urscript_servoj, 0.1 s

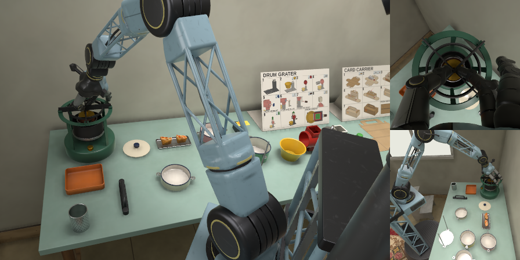R joints 33 33 2 96 11 25 59, 786 -401 1008, 42 -14 -90, -19 -98 6, 10, tips 0 -19 175, 30 97 176, 0 14 178, -30 99 174. Torso joints 485. Base. Camera 100 451 1695, 20 -77 -60, -94 -32 10
servoj([0.5800, 0.5815, 0.0434, 1.6720, 0.2003, 0.4343, 1.0363])
rq_move(238)
set_thumb([0.000, -0.019, 0.175])
set_index([0.030, 0.097, 0.176])
set_middle([0.000, 0.014, 0.178])
set_ring([-0.030, 0.099, 0.174])
set_torso([0.485])
set_base([0.000, 0.000, 0.0000])

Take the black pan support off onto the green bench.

servoj([0.5773, 0.5767, 0.0415, 1.6700, 0.1998, 0.4402, 1.0389])
rq_move(255)
set_thumb([0.000, -0.012, 0.173])
set_middle([0.000, 0.004, 0.173])
set_ring([-0.030, 0.095, 0.176])
